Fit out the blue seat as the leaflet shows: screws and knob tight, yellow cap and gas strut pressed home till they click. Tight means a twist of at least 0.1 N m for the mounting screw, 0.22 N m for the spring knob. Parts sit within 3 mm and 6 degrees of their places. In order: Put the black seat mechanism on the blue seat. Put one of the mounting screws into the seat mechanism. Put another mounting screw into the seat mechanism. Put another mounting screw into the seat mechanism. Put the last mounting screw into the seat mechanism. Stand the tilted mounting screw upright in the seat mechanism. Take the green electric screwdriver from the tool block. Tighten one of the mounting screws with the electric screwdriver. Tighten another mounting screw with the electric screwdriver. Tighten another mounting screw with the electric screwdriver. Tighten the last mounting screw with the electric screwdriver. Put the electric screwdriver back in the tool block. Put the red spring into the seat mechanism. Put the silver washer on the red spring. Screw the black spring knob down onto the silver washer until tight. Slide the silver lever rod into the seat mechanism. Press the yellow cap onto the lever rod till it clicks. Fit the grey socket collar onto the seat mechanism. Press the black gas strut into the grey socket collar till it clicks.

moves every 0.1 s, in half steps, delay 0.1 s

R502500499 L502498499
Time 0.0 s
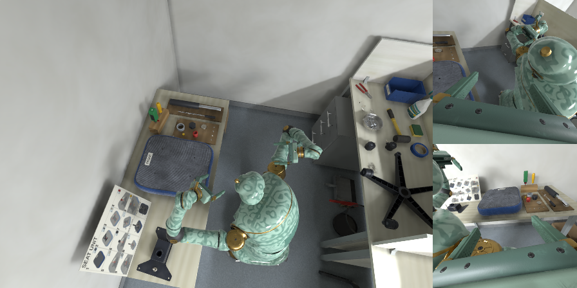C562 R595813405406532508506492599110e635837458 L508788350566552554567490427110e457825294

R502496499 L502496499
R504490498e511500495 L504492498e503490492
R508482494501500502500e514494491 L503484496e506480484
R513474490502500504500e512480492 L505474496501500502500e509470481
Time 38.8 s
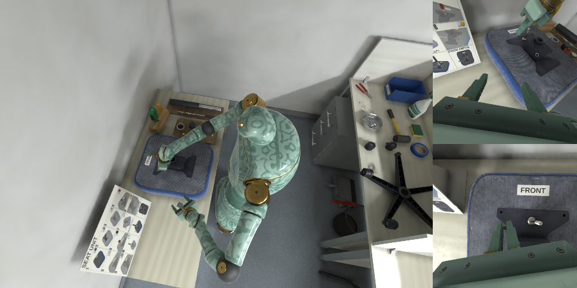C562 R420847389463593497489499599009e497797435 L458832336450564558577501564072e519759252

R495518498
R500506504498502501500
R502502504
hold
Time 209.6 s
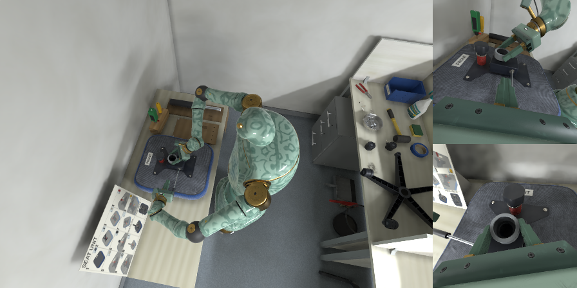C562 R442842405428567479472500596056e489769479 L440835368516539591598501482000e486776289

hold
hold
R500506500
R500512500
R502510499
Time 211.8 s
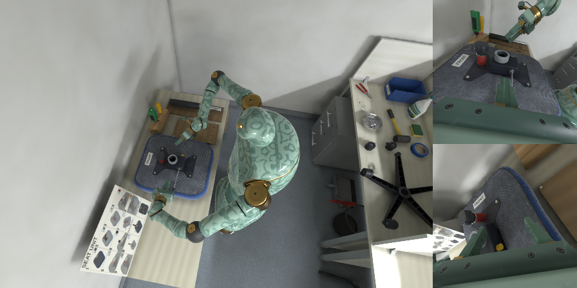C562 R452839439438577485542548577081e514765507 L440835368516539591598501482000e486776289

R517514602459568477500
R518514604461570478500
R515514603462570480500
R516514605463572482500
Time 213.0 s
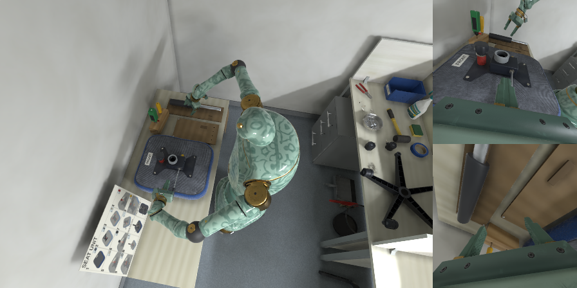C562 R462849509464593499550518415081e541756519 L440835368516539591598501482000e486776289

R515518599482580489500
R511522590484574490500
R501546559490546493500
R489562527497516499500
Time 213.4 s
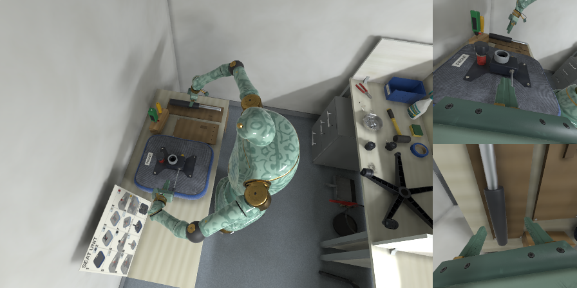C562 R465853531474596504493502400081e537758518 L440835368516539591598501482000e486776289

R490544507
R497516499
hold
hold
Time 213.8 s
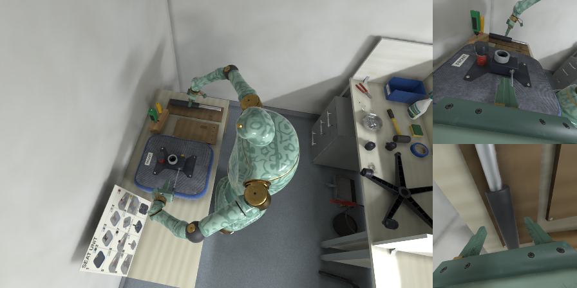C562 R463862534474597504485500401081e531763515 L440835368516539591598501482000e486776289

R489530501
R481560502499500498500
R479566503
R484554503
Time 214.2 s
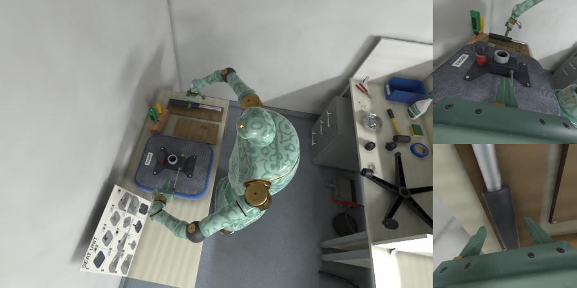C562 R461871535475597504485500401081e524772510 L440835368516539591598501482000e486776289

R494530501
R499510498
hold
R500498500
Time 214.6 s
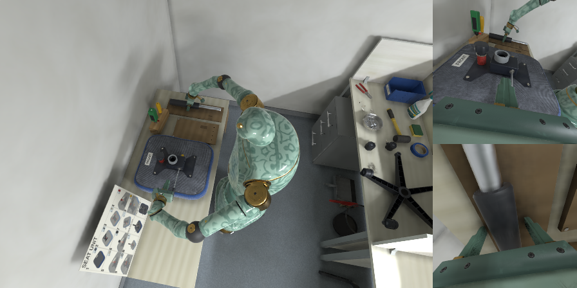C562 R459877535475597504485500401081e522776507 L440835368516539591598501482000e486776289

hold
R500498500500500500460
R500500500500500500460
R500500500500500500460
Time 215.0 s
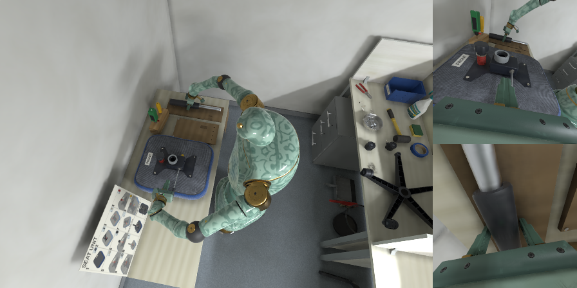C562 R459876535475597504485500401048e521776507 L440835368516539591598501482000e486776289

R501500502500500500490
R501500502500500500490
R501500502500500500490
hold
hold
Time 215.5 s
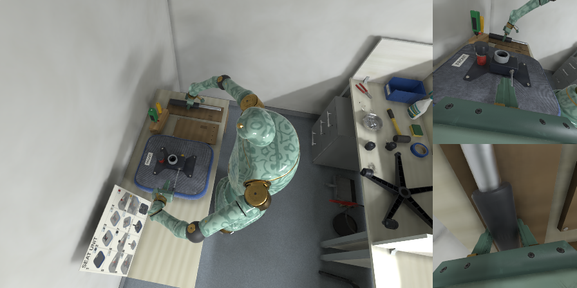C562 R459876535475597503485500401048e521776507 L440835368516539591598501482000e486776289

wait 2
R501480502
R501460502
R499446498501500502500
R501436493
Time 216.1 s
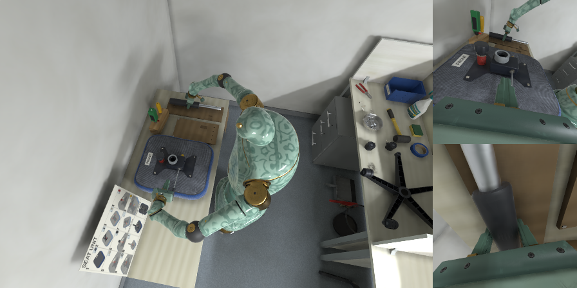C562 R459872535476597504485500401048e524771511 L440835369516539591598501482000e486776289

R495424471499496512500
R488412446496492524500
R486406432495492531500
R486404427493492532500
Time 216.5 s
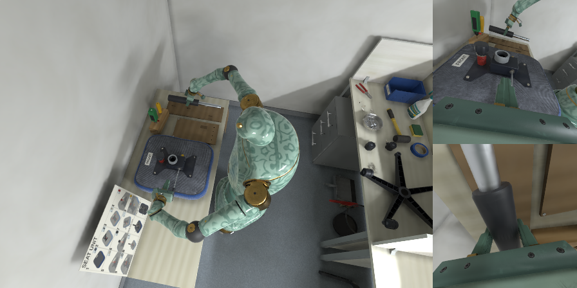C562 R458859529467594502489498401048e532762516 L440835368516539591598501482000e486776289

R485406425494492529500
R484410424494492529500
R484412419495490531500
R484416415497490530500
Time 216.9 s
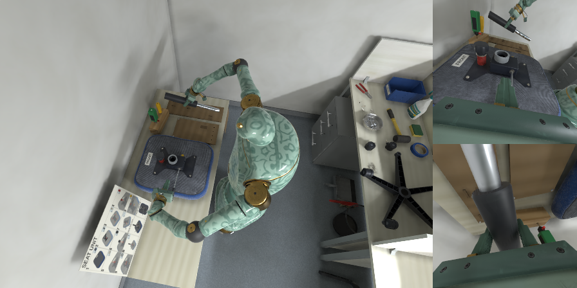C562 R454840513446584496495492400048e545754520 L440835368516539591598501482000e486776289

R485420412497492530500
R484426410497492530500
R485430407497492530500
R487430407497492530500
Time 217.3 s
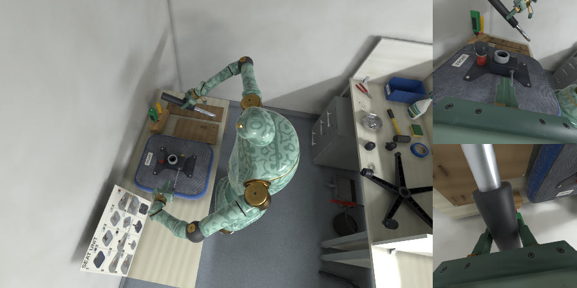C562 R450821492426567489505489401048e552751520 L440835368516539591598501482000e486776289

R487430407497492530500
R487428407497494530500
R486430409498494529500
R488428408499492531500
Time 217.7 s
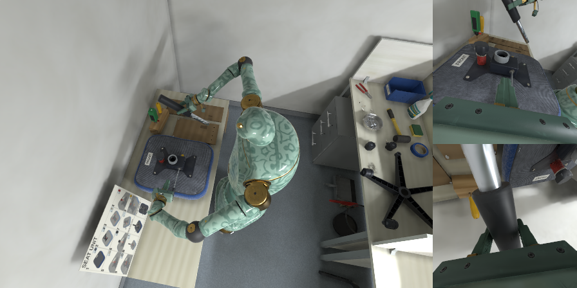C562 R448809475415550484511489401048e550751520 L440835368516539591598501482000e486776289

R489430410499494531500e455512494
R490430408498494529500e445512491
R489428406498494529500e436516486
R490430408499494531500e432522481
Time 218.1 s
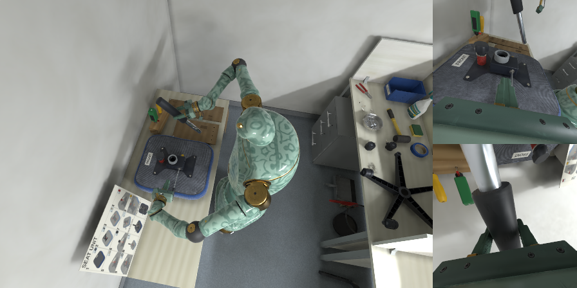C562 R445794455406529480518491402048e540754519 L440835368516539591598501482000e486776289

R491432409500494533500e426526473
R491432405498494534500e416530462
R492440402499496531500e411538451
R491450400500496529500e412544440
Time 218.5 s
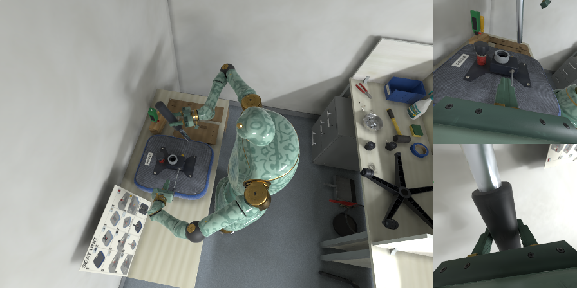C562 R442779434403504476524495403048e523760513 L440835368516539591598501482000e486776289

R490460399498496529500e413546428
R490472399497498528500e419548421
R493494419499498522500e444544431
R499512445501498515500e468534451
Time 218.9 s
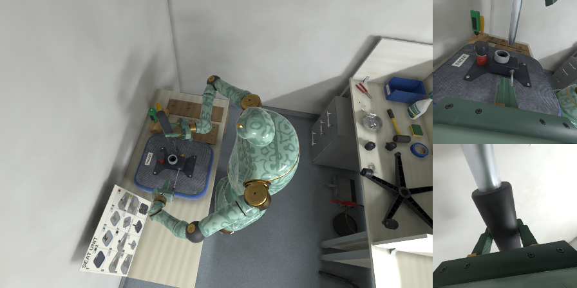C562 R440771412405482474526499404048e504771497 L440835368516539591598501482000e486776289

R502514475e486518475
R502502495501500502500e497504493
Re500498500
hold
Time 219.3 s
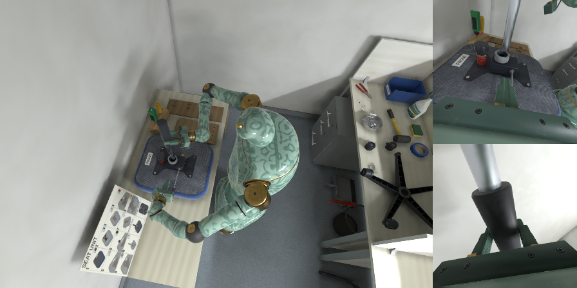C562 R439773405407476474527501404048e500776490 L440835368516539591598501482000e486776289

R502498499
R501508497
R499518498499500503500
R499522498
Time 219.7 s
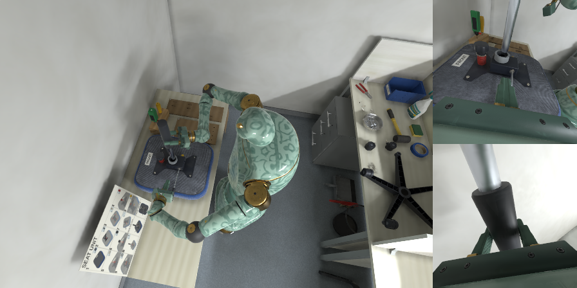C562 R439776404407475474527501404048e500777490 L440835368516539591598501482000e486776289

R499522498
R502518499
R502514499e500504496
R502512499e498502496
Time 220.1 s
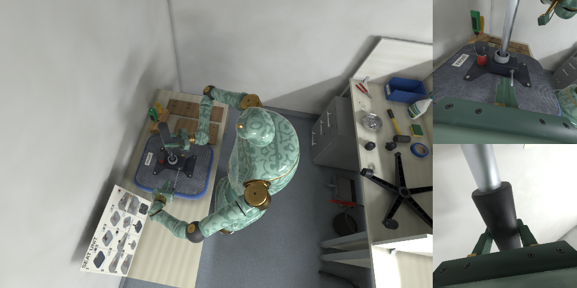C562 R439781404407474474527501404048e500780489 L440835368516539591598501482000e486776289

R502512499e501504497
R500506500498500501500e501504497
hold
hold
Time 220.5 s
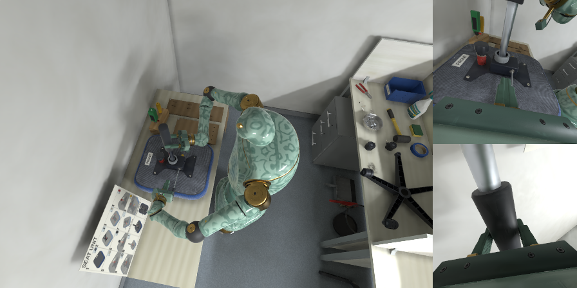C562 R439783404407474474527501404048e501780488 L440835368516539591598501482000e486776289

hold
hold
hold
R504492500
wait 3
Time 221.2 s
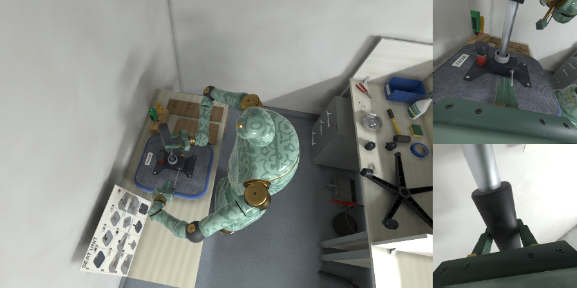C562 R439783404407474474527501404048e501780489 L440835368516539591598501482000e486776289

R502508499
R502518499
R502522499
R502522499
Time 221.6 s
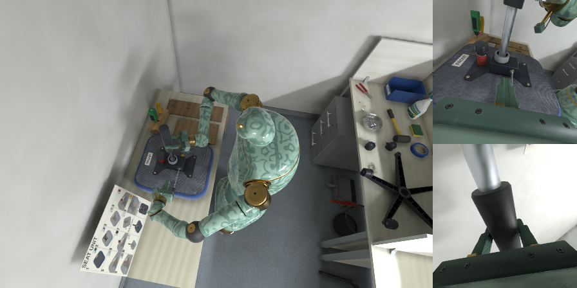C562 R439786404407474474527500404048e501782488 L440835368516539591598501482000e486776289

R502518499
R502512499
R502508499e496500497
R502508499
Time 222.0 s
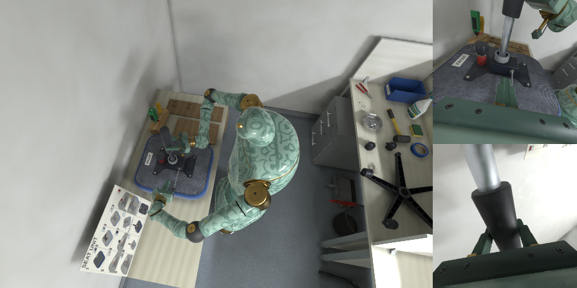C562 R439790404407474474527501404048e502784487 L440835368516539591598501482000e486776289

hold
hold
hold
R500512500
R500516500
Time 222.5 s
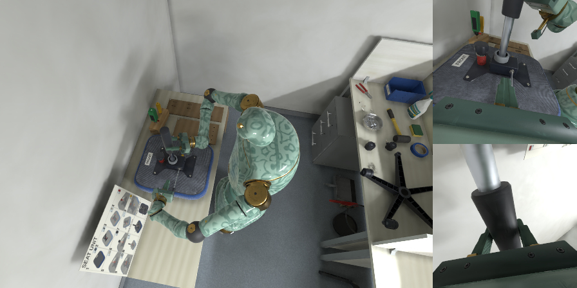C562 R439790404407473474527501404048e501784487 L440835368516539591598501482000e486776289

R503518501
R501522502 L500500500
hold
R504522498
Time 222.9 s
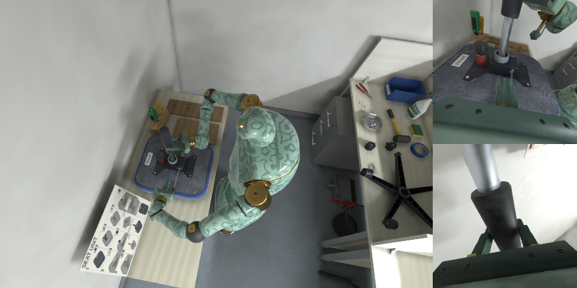C562 R439790404408472474527500404048e502784487 L440835368516539591598501482000e486776289

hold
hold
hold
R504514498
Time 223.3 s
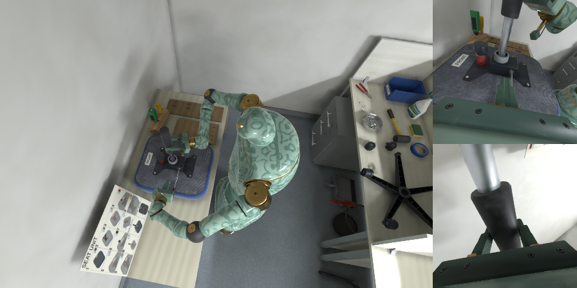C562 R439790404408472474527500404048e502784487 L440835368516539591598501482000e486776289

R504506498
R504498498
R504492498
hold
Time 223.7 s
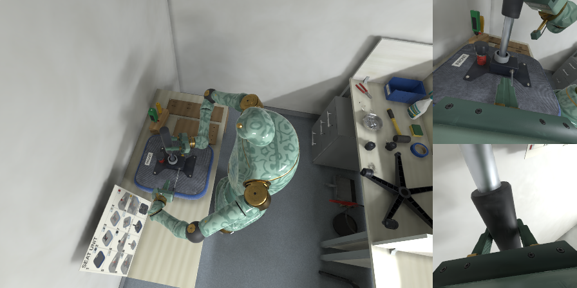C562 R439790404407473474527500404048e502785487 L440835368516539591598501482000e486776289

R504490498
hold
hold
R504494498 L500486487500500500540
R504496498 L499472474500500500540
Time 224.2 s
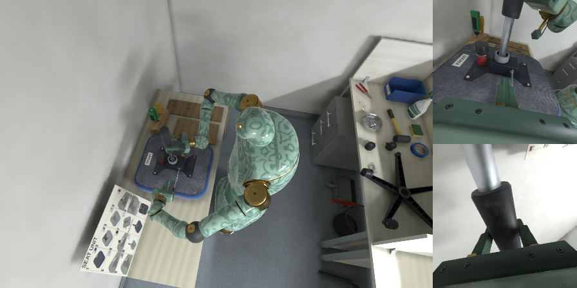C562 R439790404407474474527500404048e502784487 L440835368516539591598501482000e487775288

L498468468500500500540
R504500498501498502540 L497468470500500500520
R504500498501498502540 L497470470
R509504500502500499535 L498470472
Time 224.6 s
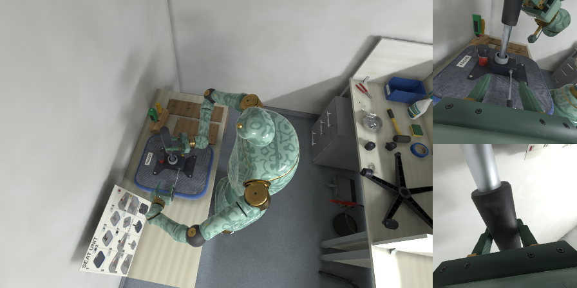C562 R439790404407473474527501404060e502784487 L439829362516539591598501483061e487772284

R526512508e509502509 L499482483
R546518514e518506516
R559518517
R558516519499498498500
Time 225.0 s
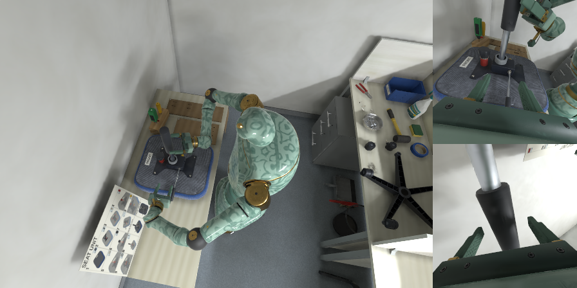C562 R446792406407474474527501404095e506786490 L438825358516539591598501482061e488770282

R550516536501494493500 L500500500
R542518556504488489500e544458566
R538518566505484487500e549438572
R537518569505484487500
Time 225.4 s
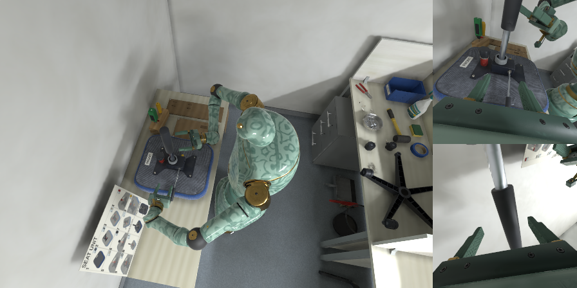C562 R456796415407480468533501406095e515779503 L438825358516539591598501482061e488770282

R536518567505486487500
R533518562505486487500
R520510539503492492500
R506502513501498497500
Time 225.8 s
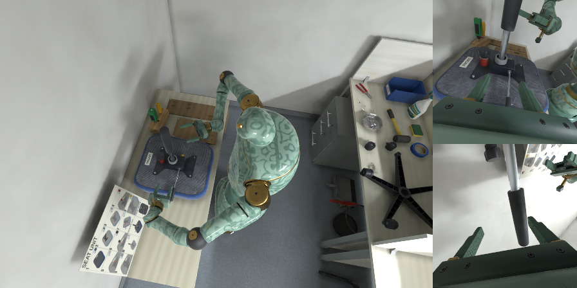C562 R463800428410490458542500409095e527769512 L438825358516539591598501482061e488770282

hold
hold
hold
hold
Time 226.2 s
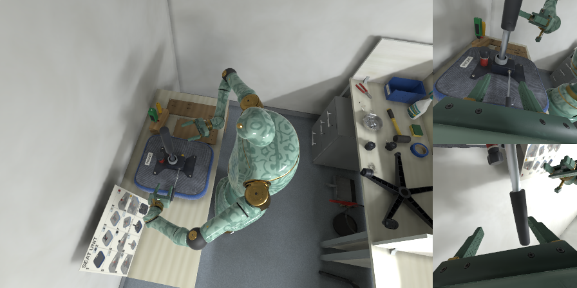C562 R464800430410491457543500410095e529768513 L438825358516539591598501482061e488770282

R501500502
R498502501
hold
hold
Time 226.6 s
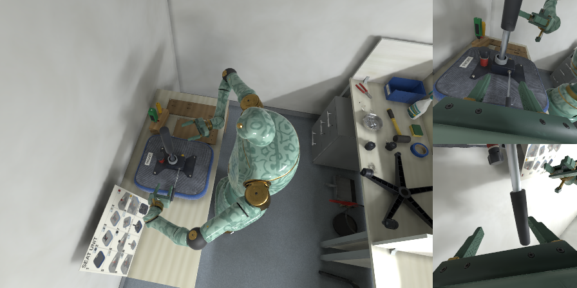C562 R464801430410491457543500410095e529768513 L438825358516539591598501482061e488770282

hold
hold
hold
hold
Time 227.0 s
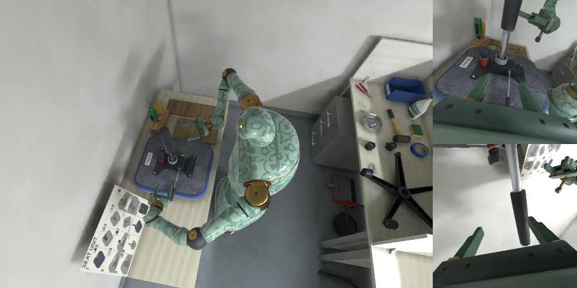C562 R464801430410491457543500410095e529768513 L438825358516539591598501483061e488770282

hold
hold
hold
hold
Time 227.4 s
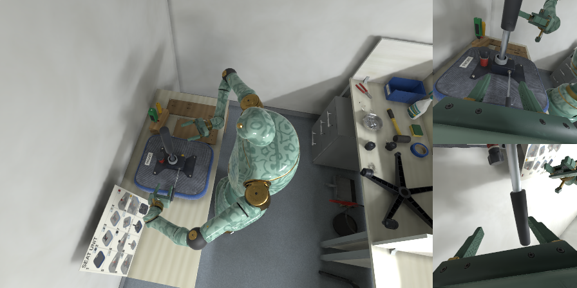C562 R464801430410491457543500410095e529768513 L438825358516539591598501483061e488770282

done
